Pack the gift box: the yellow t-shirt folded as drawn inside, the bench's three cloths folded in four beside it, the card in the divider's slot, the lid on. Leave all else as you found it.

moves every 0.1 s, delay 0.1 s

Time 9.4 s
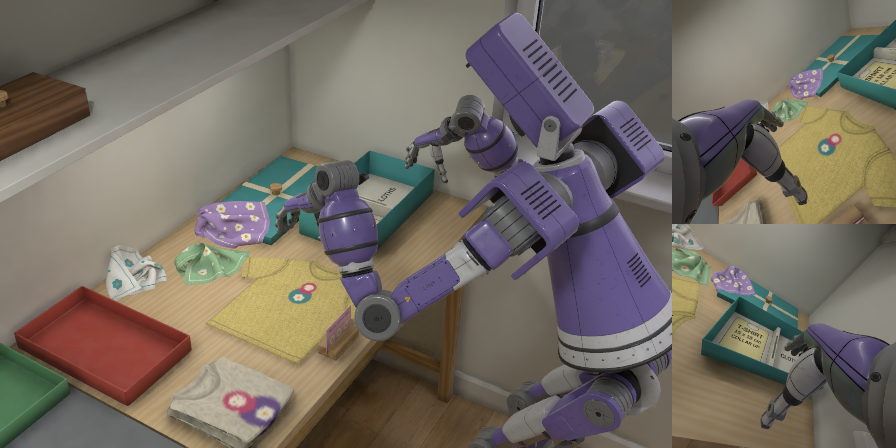C534 R561767714500600500426500568096t515488623i521606624m504606625r487607622e630774700 L487757627500600500574500432096t515512623i521394624m504394625r487393622e525765567

hold
B501502501
B504506504
B507512508
B511519511
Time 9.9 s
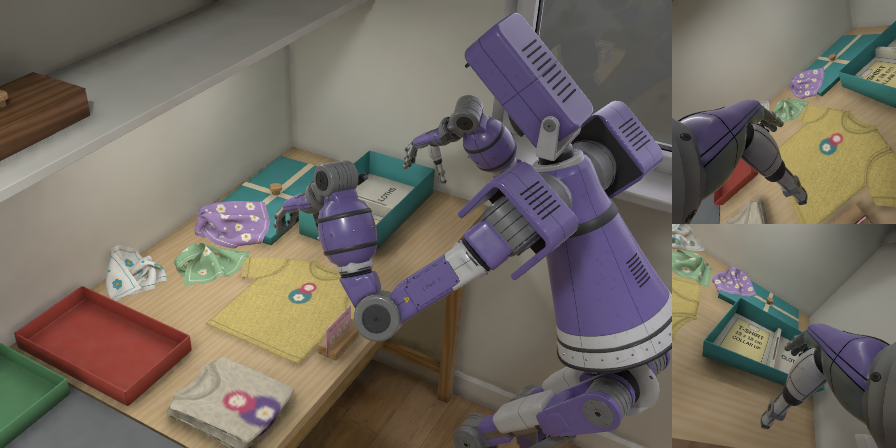C534 R559767714500600500426500567096t515488623i521606624m504606625r487607622e628774700 L485757626500600500574500433096t515512623i521394624m504394625r487393622e524765566

B514525515
B516530518
B518533520
B520536521
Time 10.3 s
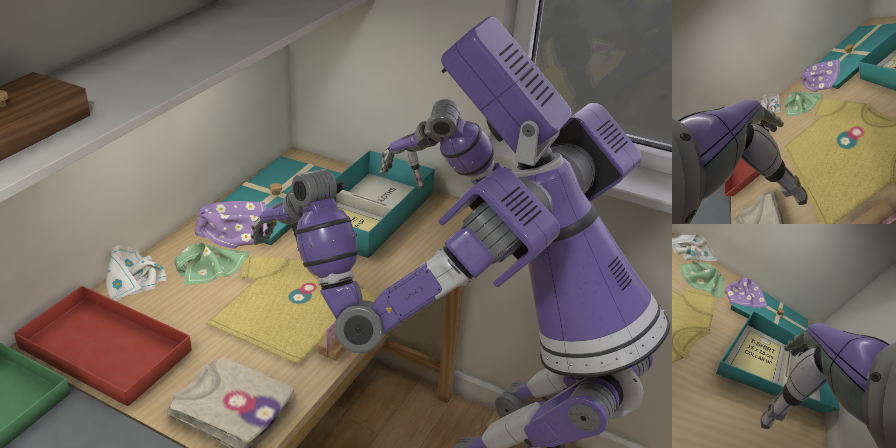C534 R545767707500600500423500564096t515488623i521606624m504606625r487607622e614774696 L474758617500600500577500436096t515512623i521394624m504394625r487393622e516765558

B520537522
B519537522
B519536522
B519533521
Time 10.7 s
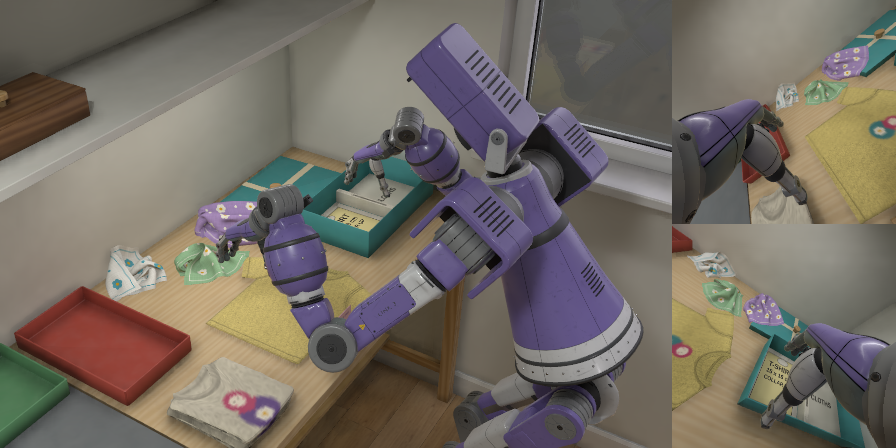C534 R522767696500600500419500559096t515488623i521606624m504606625r487607622e592774689 L457758601500600500581500441096t515512623i521394624m504394625r487393622e502765545

B517530518
B515526516
B511521513
B508515509
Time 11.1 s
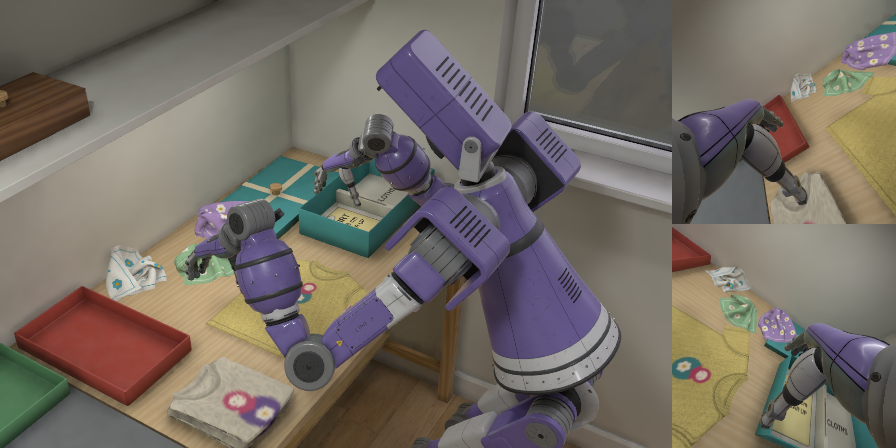C534 R503767685500600500416500555096t515488623i521606624m504606625r487607622e573774682 L443758587500600500584500445096t515512623i521394624m504394625r487393622e492765533

B505508505
hold
hold
hold
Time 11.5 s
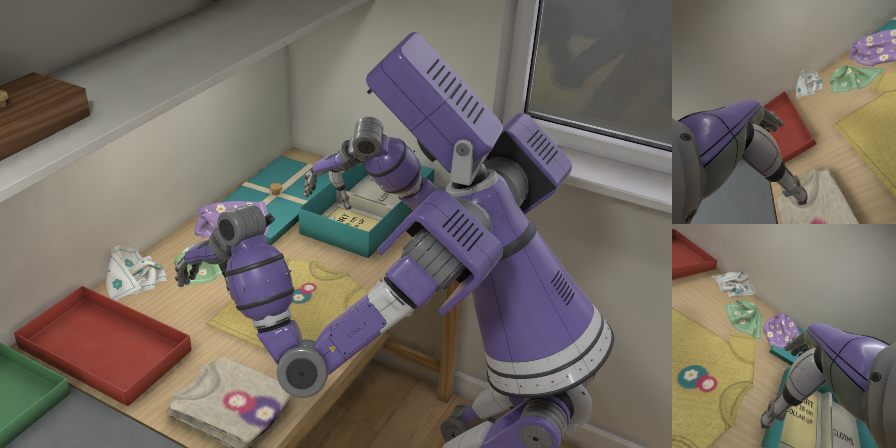C534 R497767681500600500415500553096t515488623i521606624m504606625r487607622e567774679 L439758582500600500585500447096t515512623i521394624m504394625r487393622e488765529

hold
hold
hold
hold
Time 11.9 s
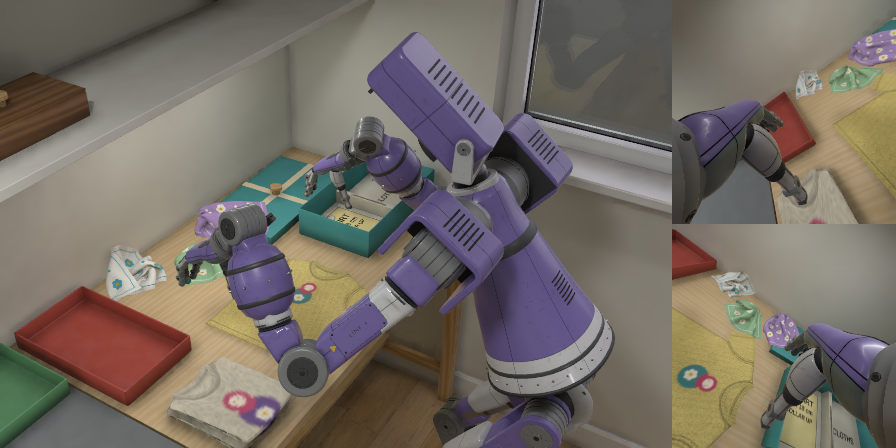C534 R497767681500600500415500553096t515488623i521606624m504606625r487607622e567774679 L440758582500600500585500447096t515512623i521394624m504394625r487393622e488765529

R496502500t500502501i500498501m500498500r500498500 L500503507t500498501i500502501m500502500r500502500e499497498
R492504500t500507501i500493501m500492500r500492500 L499508515t500493501i500507501m500508500r500508500e498495496
R487506500t500511501i500489501m500488500r500488500 L497513523t500489501i500511501m500512500r500512500e496493495
R485508500t500512500i500487500m500488500r500488500 L497517527t500488500i500513500m500512500r500512500e496496502
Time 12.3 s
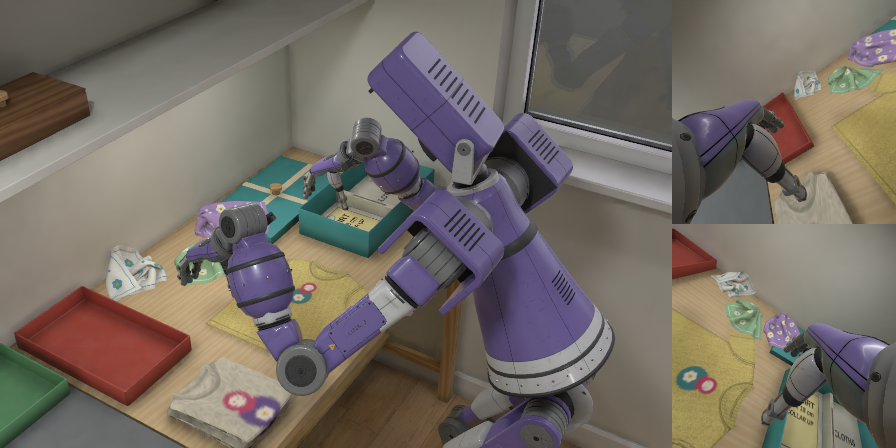C534 R495768681500600500415500553093t515493624i521600626m504601625r488601622e567774679 L439760586500600500585500447093t515507624i521400626m504399625r488399622e488764528

R484511500t500512500i500489500m500488500r500488500 L498519529t500488500i500511500m500512500r500512500
R484514501t500512500i500489500m500488500r500488500 L498520530t500488500i500511500m500512500r500512500
R484516501t500514500i500488500m500488500r500488500 L498523530t500486500i500512500m500512500r500512500
R484517500t500502500i500498500m500496500r500495500 L497524528t500498500i500502500m500504500r500505500
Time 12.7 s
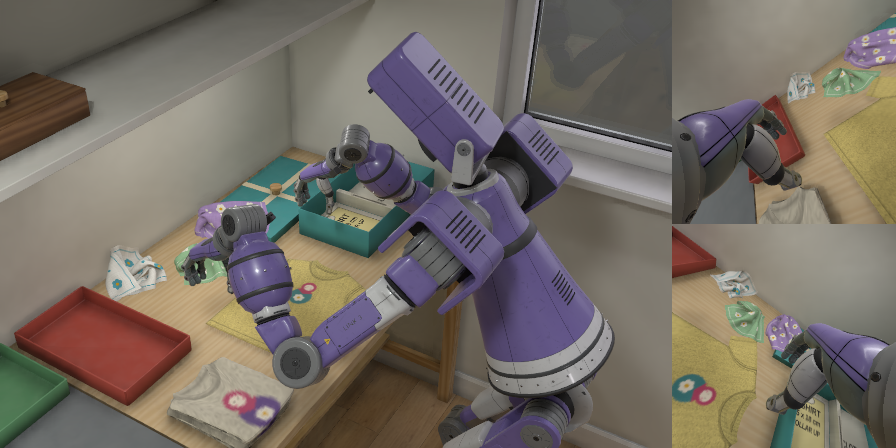C534 R489772681500600500415500553066t515506624i521587626m504587625r488587622e565774677 L438767597500600500585500447066t515494624i521413625m504413625r488413622e487764532

R485518500t500509500i500496500m500498500r500495500 L497524526t500491500i500504500m500502500r500505500
R486520501t500501500m500498500r500498500 L498524524t500499500m500502500r500502500
R487521501t500504500i500495500m500495500r500496500 L499525522t500496500i500505500m500505500r500504500
R488521500i500498500m500499500 L499527521i500501500m500501500
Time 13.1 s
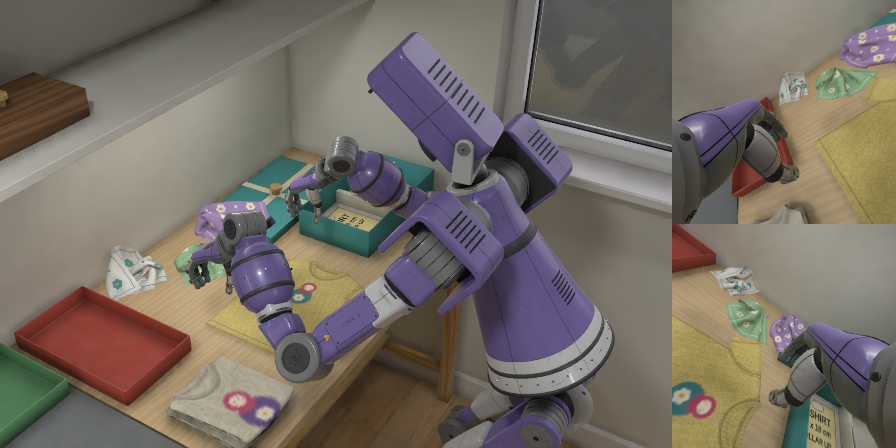C534 R482781682500600500415500553050t515515624i521579626m504581625r488579622e564775675 L437778609500600500585500447050t515485624i521421626m504420625r488421622e488768539

R488522500t501514498i500492499m500497499 L498527519t501486498i500508499m500503499
R488524500t500501500i500498500m500498500 L498528518t500499500i500502500m500502500
R489524501t500505500i500496500m500496500 L498527516t500495500i500504500m500504500
R490525501t499494500i500503500m500499500 L499529515t499506501i500498501m500501501
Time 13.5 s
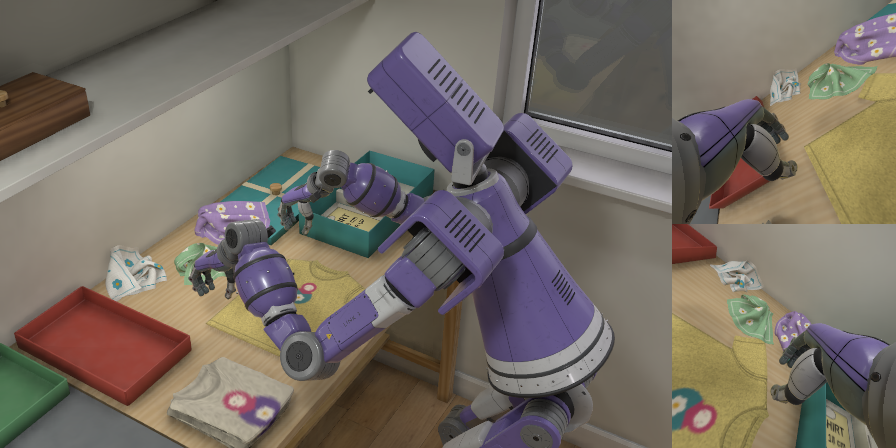C534 R478789682500600500415500553038t516523624i521574625m504577625r488577622e564777672 L436788616500600500585500447038t516477624i521426625m504423625r488423622e491772544

R491527501t500497500i500502500 L499530513i500498500
R492529501 L499531511i500498500m500499500
R493530501 L499531509
R494528500 L499528508
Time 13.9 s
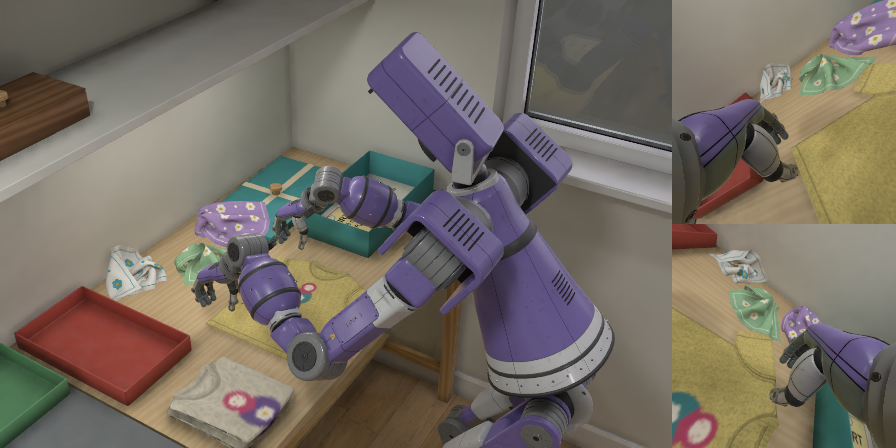C534 R474800682500600500415500553043t515518624i521576625m504576625r488577622e565779670 L436800622500600500585500447044t515482625i521424626m504424626r488423622e494775548

R495523500 L500522505
R497517500e503500503 L500516504
R498509501e502498506 L500508502
R500503501e501498504 L500503500
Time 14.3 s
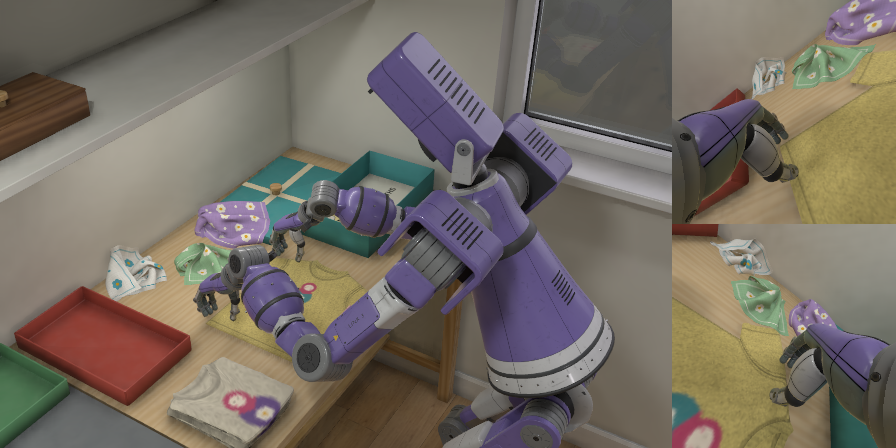C534 R471811682500600500415500553043t515518624i521576625m504576625r488577622e565780669 L435811624500600500585500447044t515483625i521424626m504423625r488423622e496778550

hold
hold
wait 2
R500502500 L500502500
R500504500 L500504500
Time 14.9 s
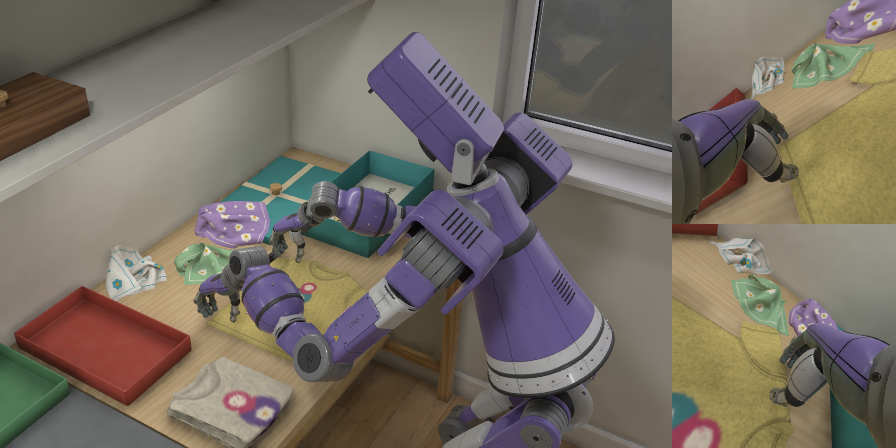C534 R472811682500600500415500553043t515518624i521576625m504576625r488577622e566780670 L435811624500600500585500447044t515483625i521424626m504423625r488423622e496778549

R500508500 L500508500
R500509500 L500509500
R500508500 L500508500
R500504500 L500505501
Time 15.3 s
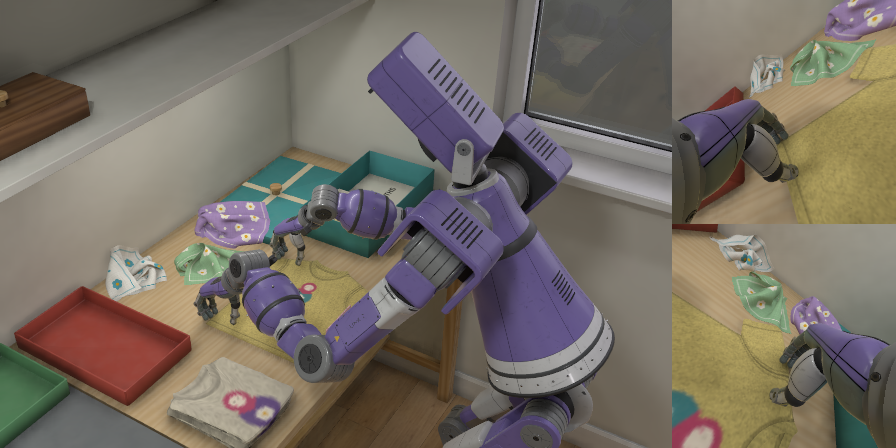C534 R472813682500600500415500553043t515518624i521576625m504576625r488577622e566780669 L435813624500600500585500447044t515483625i521424626m504423625r488423622e497779549

R500502500
L501501500
hold
hold
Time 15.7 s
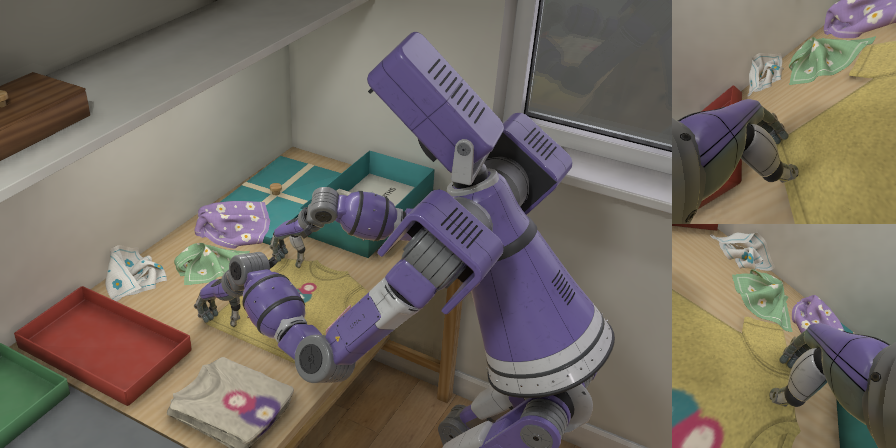C534 R472815682500600500415500553043t515518624i521576625m504576625r488577622e566781669 L435815624500600500585500447044t515483625i521424626m504423625r488423622e497779550

R500502500 L499501500
R500503500 L499503500
hold
hold
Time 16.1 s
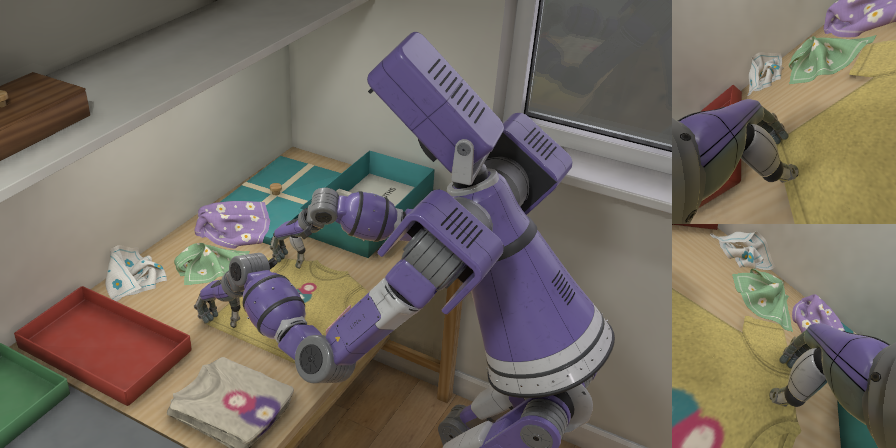C534 R472815682500600500415500553043t515518624i521576625m504576625r488577622e567781669 L435815624500600500585500447044t515483625i521424626m504423625r488423622e498779550

hold
R500501500 L500501500
R500503500 L500503500
hold
hold
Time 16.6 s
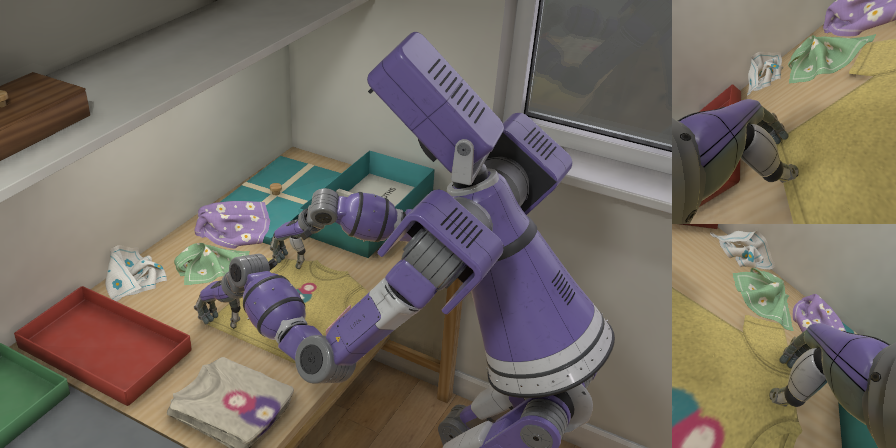C534 R472816682500600500415500553043t515518624i521576625m504576625r488577622e567781668 L435816624500600500585500447044t515483625i521424626m504423625r488423622e498779550

hold
R500501500t500499500 L500501500
R500502500 L500502500
hold
R500502500
Rt500499501
hold
Rt500502500i500498500m500498500r500497500 Lt500496500i500503500m500503500r500503500
Rt500505500i500495500m500496500r500495500 Lt500494500i500505500m500505500r500505500
Rr500495500 Li500506500r500505500
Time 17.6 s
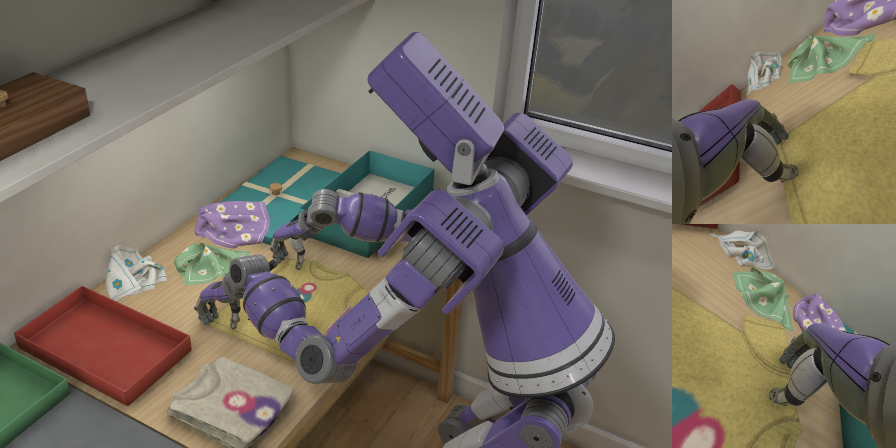C534 R471816682500600500415500553042t515518624i521575625m504575625r488576622e567781668 L435816624500600500585500447042t515482625i521425626m504425625r488424622e498779550

Rt500505500i500495500m500496500r500495500 L500502500t500495500i500506500m500505500r500505500
Rt500505500i500495500m500496500r500495500 Lt500495500i500506500m500505500r500505500
Rt500505500i500495500m500496501r500495500 Lt500495500i500506500m500505500r500505500
Rt500505500i500495500m500496501r500495500 Lt500494500i500506500m500505500r500505500
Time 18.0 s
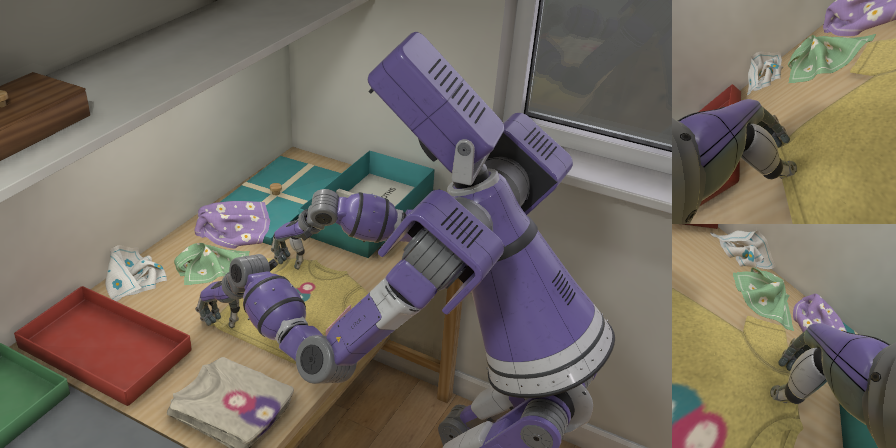C534 R472816682500600500415500553032t515522625i521569625m504570625r488569622e567781668 L435816624500600500585500447030t515477625i521432626m504431625r488431622e498779550

Rt500506500i500495500m500495500r500495500 Lt500494500i500506500m500505500r500505500
Rt500506500i500495500m500494500r500495500 Lt500494500i500506500m500505500r500505500
Rt500506500i500495500m500494500r500495500 Lt501494499i500507499m500505500r500505500
Rt500506500i500495500m500495500r500495500 Lt501493499i500507499m500505500r500505500
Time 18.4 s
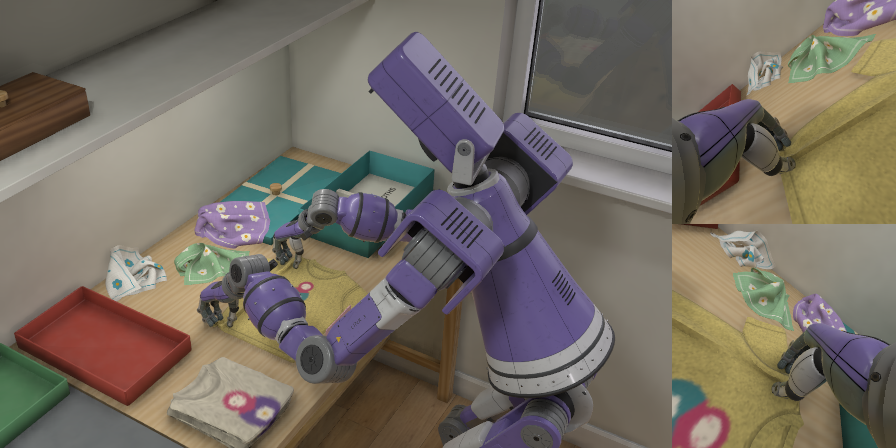C534 R472816682500600500415500553021t515527625i521563626m504564626r488563622e567781668 L435816624500600500585500447018t514471625i521439626m504438625r488437622e498779550

Rt500507500i500494500m500494500r500495500 Li500506500m500505500r500505500
Rt500507500i500494500m500494500r500494500 Lt500496500i500505500m500505500r500505500
Rt500508500i500494500m500494500r500494500 Lt500496500i500505500m500505500r500505500
Rt500508499i500494499m500494499r500494500 Lt500495500i500506499m500505500r500505500
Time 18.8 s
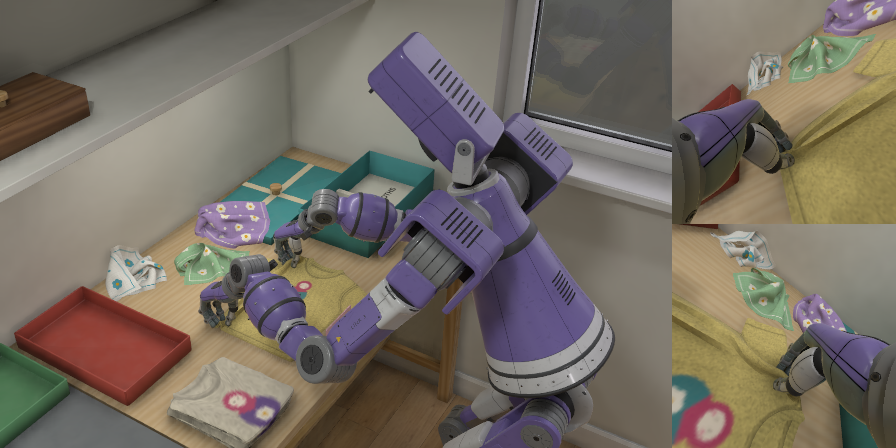C534 R472816682500600500415500553008t515534625i521557626m504557626r488556622e567781668 L435816624500600500585500447007t515466625i521446626m504444625r488443622e498779550

Rt500508499i500493499m500494499r500494500 Lt500494500i500507499m500505500r500506500
Rt500509499i500494499m500494500r500494500 Li500507498m500506499r500506500
Rt500504499i500494499 Lt500498499m500506499r500506500
Rt500506498i500495499m500498499 Lt500494498i499503499m500503499
